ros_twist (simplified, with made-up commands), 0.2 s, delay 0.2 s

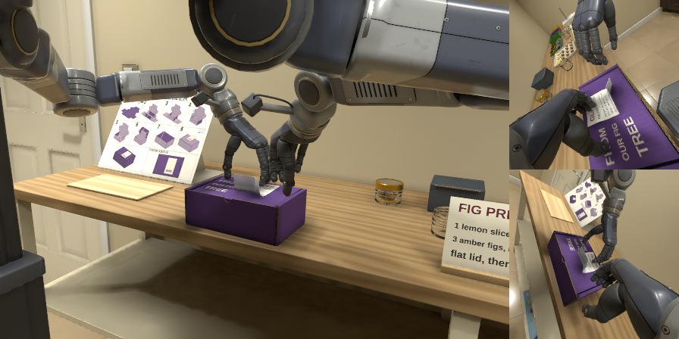R 402 -106 133, 11 9 -99, 75 65 15, 46, tips 14 16 124, 21 77 125, 4 77 125, -12 78 122, -27 80 110. L 502 28 101, -6 6 -100, -9 99 6, 72, tips 15 -3 124, 21 -90 125, 4 -90 125, -12 -91 122, -28 -92 108. Base. Camera -258 -387 329, 86 45 -23, 46 -89 2

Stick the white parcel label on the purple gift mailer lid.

right_twist: {linear: {x: 0.001, y: -0.001, z: -0.086}, angular: {x: 0.00, y: 0.00, z: 0.00}}
right_gripper: {position: 0.047}
right_thumb: {thumb_x: 0.000, thumb_y: 0.000, thumb_z: 0.000}
right_index: {index_x: 0.000, index_y: 0.000, index_z: 0.000}
right_middle: {middle_x: 0.000, middle_y: 0.000, middle_z: 0.000}
right_ring: {ring_x: 0.000, ring_y: 0.000, ring_z: 0.000}
right_little: {little_x: 0.000, little_y: 0.000, little_z: 0.000}
left_twist: {linear: {x: 0.000, y: 0.000, z: 0.000}, angular: {x: 0.00, y: 0.00, z: 0.00}}
left_gripper: {position: 0.081}
left_thumb: {thumb_x: 0.000, thumb_y: 0.000, thumb_z: 0.000}
left_index: {index_x: 0.000, index_y: 0.000, index_z: 0.000}
left_middle: {middle_x: 0.000, middle_y: 0.000, middle_z: 0.000}
left_ring: {ring_x: 0.000, ring_y: 0.000, ring_z: 0.000}
left_little: {little_x: 0.000, little_y: 0.000, little_z: 0.000}
cmd_vel: {linear: {x: 0.000, y: 0.000}, angular: {z: 0.00}}
